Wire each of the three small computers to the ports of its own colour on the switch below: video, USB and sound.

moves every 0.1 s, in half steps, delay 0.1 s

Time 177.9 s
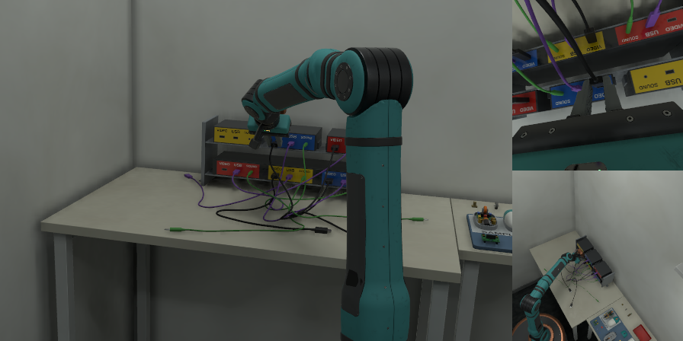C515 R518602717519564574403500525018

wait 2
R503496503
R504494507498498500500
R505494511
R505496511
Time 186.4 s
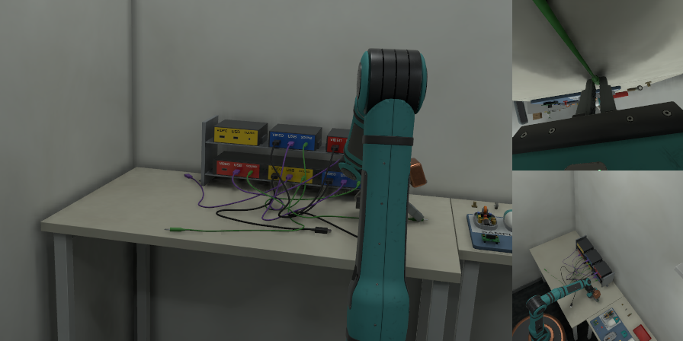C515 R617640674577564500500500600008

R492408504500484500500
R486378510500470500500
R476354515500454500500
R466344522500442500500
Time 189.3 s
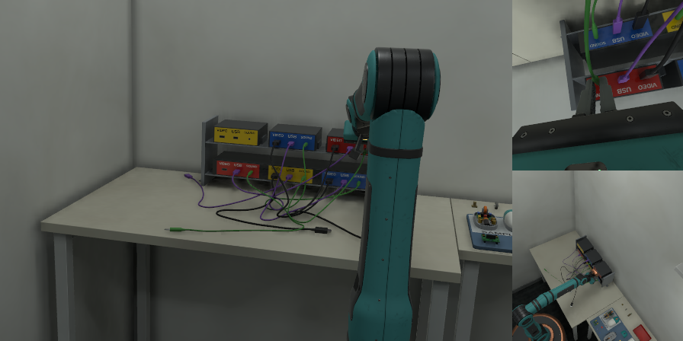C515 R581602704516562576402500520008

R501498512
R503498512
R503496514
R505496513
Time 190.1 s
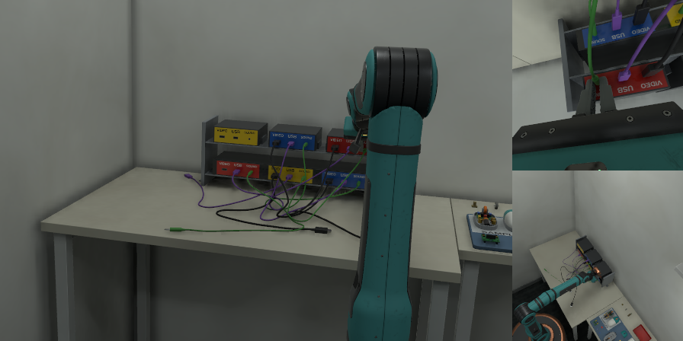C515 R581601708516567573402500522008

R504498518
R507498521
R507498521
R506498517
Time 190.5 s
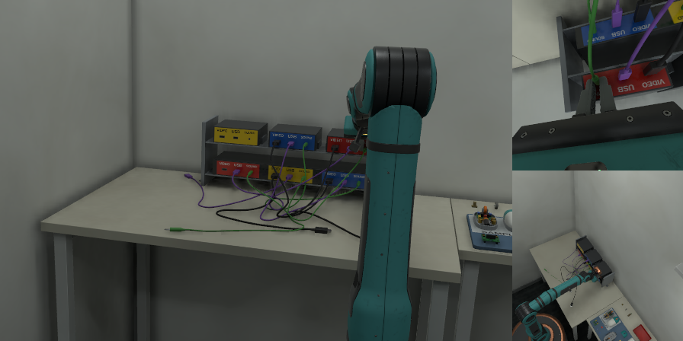C515 R582601710516568572402500522008

hold
R502500510
R500500502
R500500500
hold
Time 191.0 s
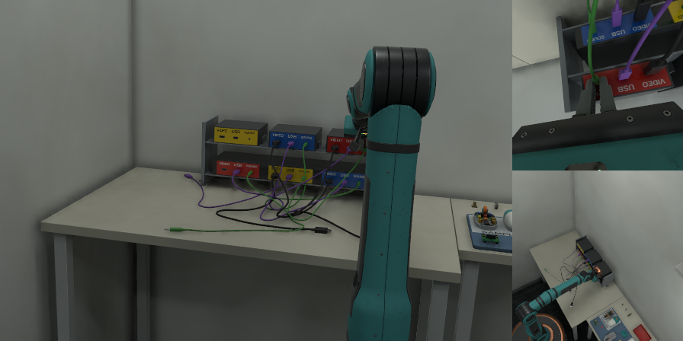C515 R582601710516568572402500522008

hold
hold
R500496498500500500500
hold
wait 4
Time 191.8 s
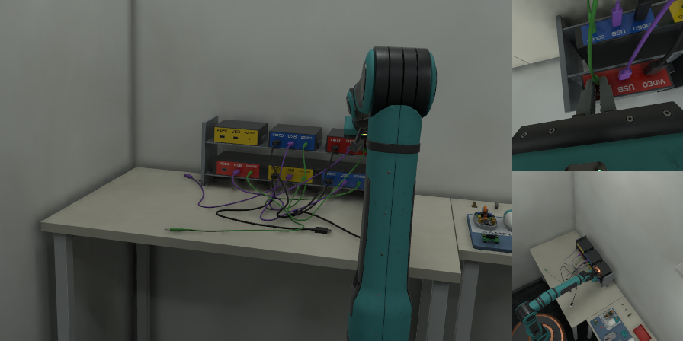C515 R582601710516567572402500522008

hold
hold
R499496496500500500510
hold
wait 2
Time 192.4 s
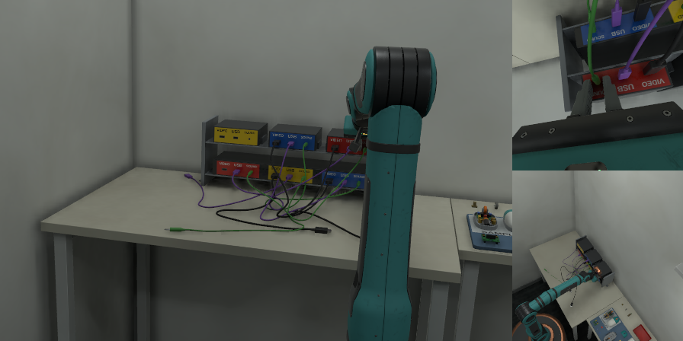C515 R582601710516567572402500522018

R499498496
R498490480504498499500
R493480461506498499500
R487468433510496498500
R482460410510498498500
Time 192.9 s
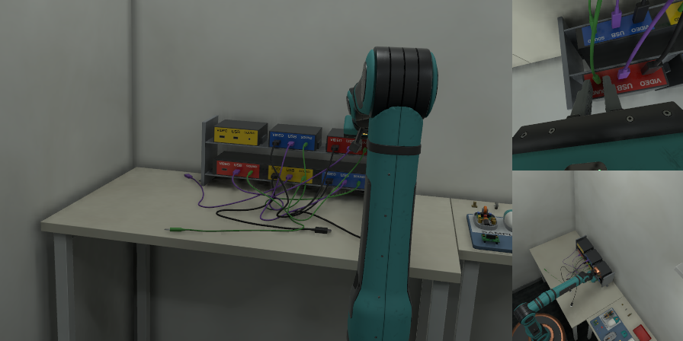C515 R581600707516566574402500521018

R474462381508502498500
R472468367504512499514
R478482376500526500500
R487494396498542500500
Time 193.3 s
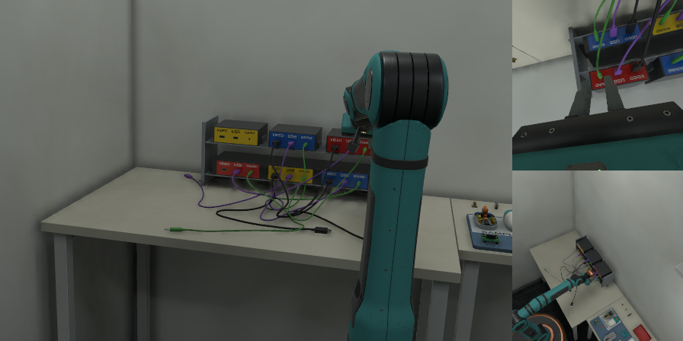C515 R577594689518563576403500524032

R497506416496556501500
R501510426496568501500
R504510431496576502500
R505510432496580502500
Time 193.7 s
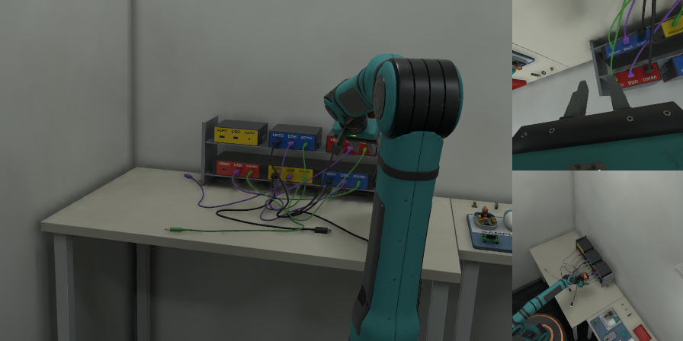C515 R576596676538565566414500550032

R503512431497580502500
R501514429497580503500
R500516429496580501500
R498516429496582502500
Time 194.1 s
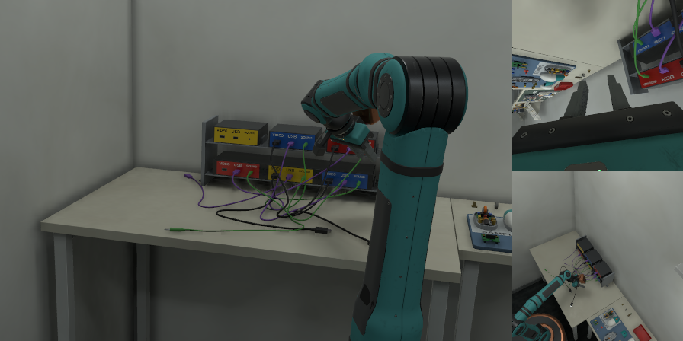C515 R577598665561566544442499581032

R494516427496582502500
R494516428496582504500
R491516426498580506500
R489518427499580506500
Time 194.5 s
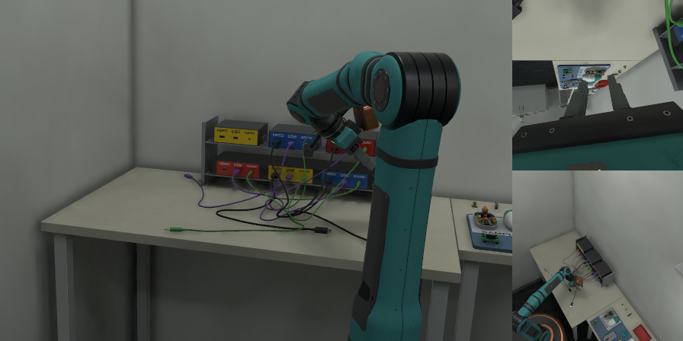C515 R576600654572568515481499598032

R488520426497580504500
R489520428498580504500
R487530431498580504500
R488542431499578504500
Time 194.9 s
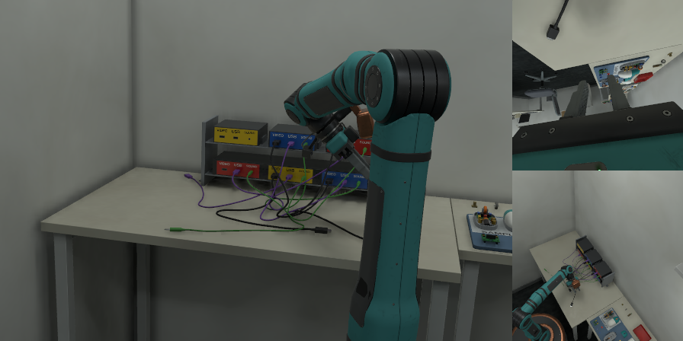C515 R575604643570570484523499597032

R487558435499574504500
R490576439500570504500
R493578447500562504500
R493570459500548504500
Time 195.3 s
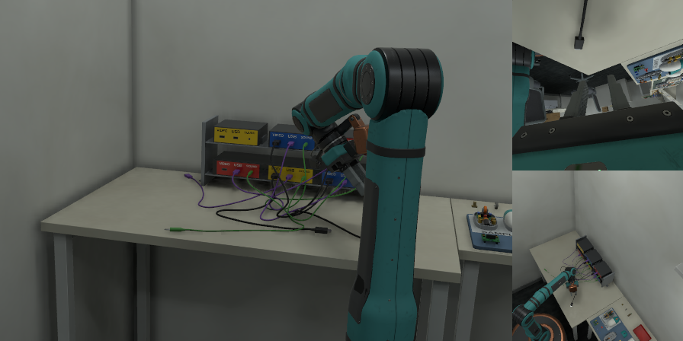C515 R573613634558571460558499581032

R495550471500534503500
R495528483
R499512490
hold
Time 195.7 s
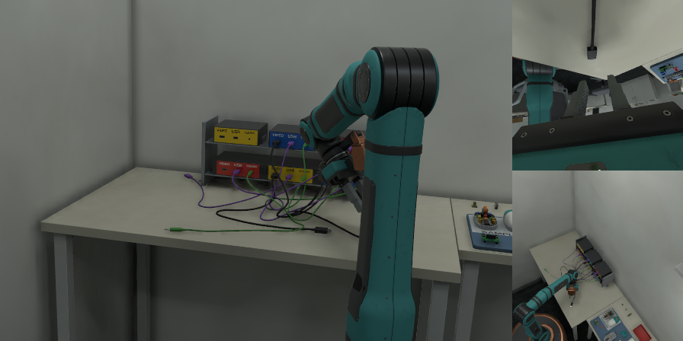C515 R572621629549572450572500570032

hold
hold
R505512491499502499500
R512528484496506496500
R523552473491510492500
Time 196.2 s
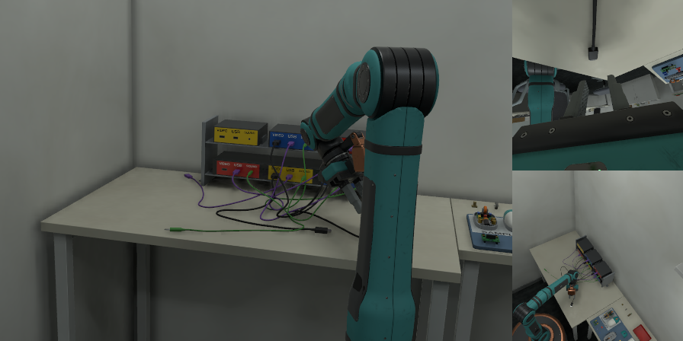C515 R572622629548572449572500569032

R527566465488512489500
R527572465488510489500
R521568470491508492500
R515558479
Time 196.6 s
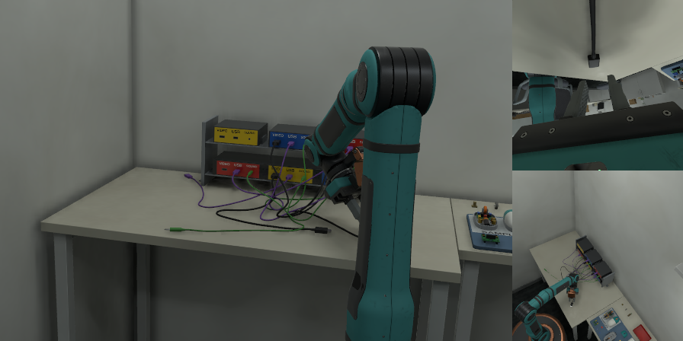C515 R576631625548567443576500565032

R510546485
R506528492
hold
hold
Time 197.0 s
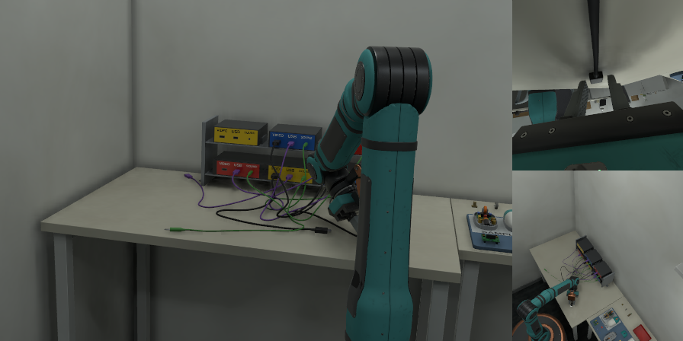C515 R578639622548564441577500563032

hold
R500498497500500500467
hold
hold
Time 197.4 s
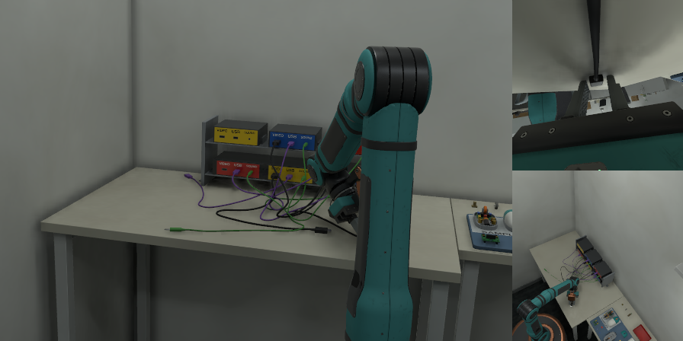C515 R578640622548564441577500563020

hold
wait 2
R499478502500496500500
R498454506500490500500
R493418512502478501500
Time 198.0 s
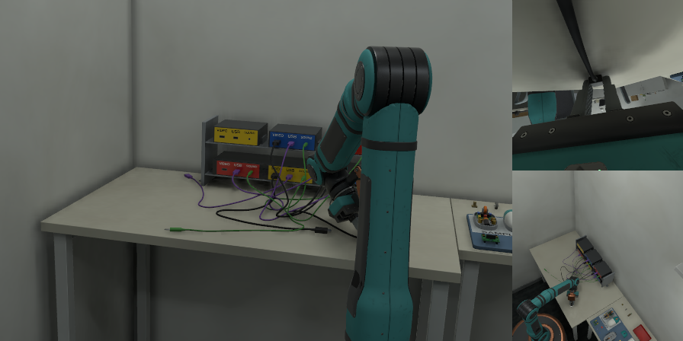C515 R578639622549564441577500564018

R490394521500466500500
R483390533500452500500
R478400545500438500500
R473414554500430500500
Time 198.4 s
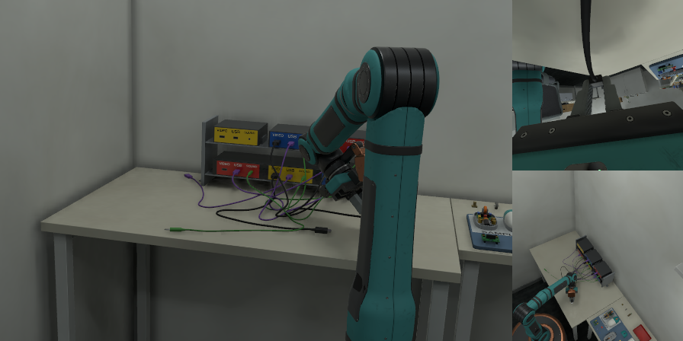C515 R576624626559565451564500577018

R469424558502424499500
R468430562502424499500
R466432563502422499500
R463434564502422499500
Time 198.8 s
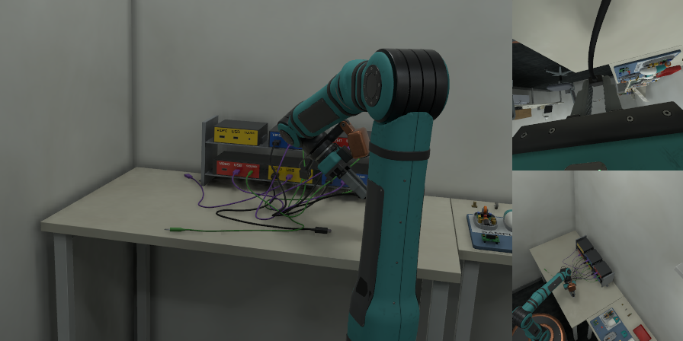C515 R571612635573565478529500596018

R459436566502422500500
R447442570502422500500
R434452574502422500500
R414466582502422500500
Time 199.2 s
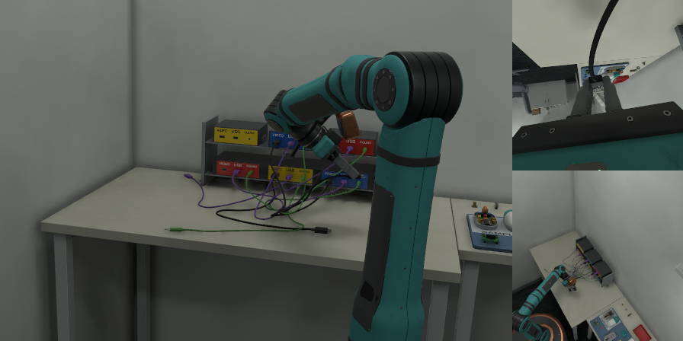C515 R564603646576564509488500599018

R399478588500422500500
R384486594500422500500
R375492597502422501500
R370494597502422501500
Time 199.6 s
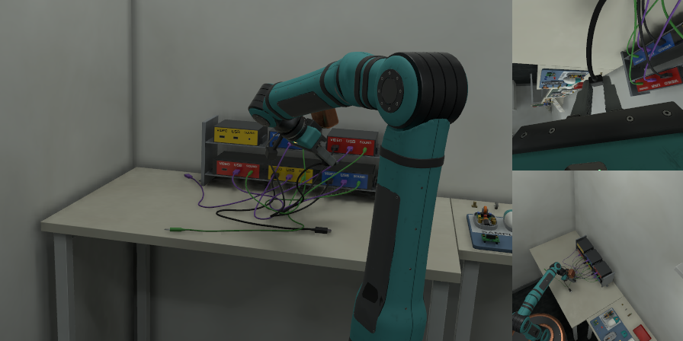C515 R549599660566564539449501586018

R365496598501422503500
R362500599500428503500
R358506598503438503500
R356514599503450503500
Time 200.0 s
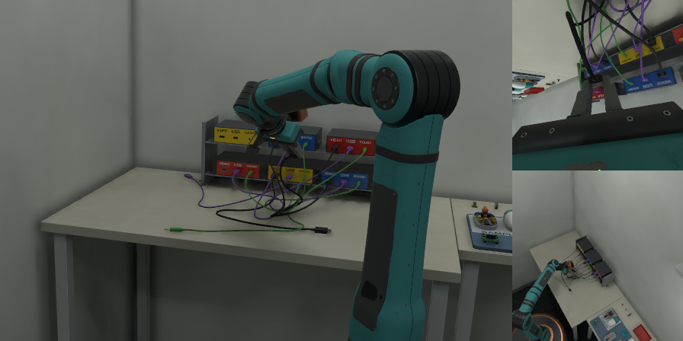C515 R528599675546565561420501560018

R355520596502460503500
R357526596501468502500
R359528594501474502500
R360530592501476502500
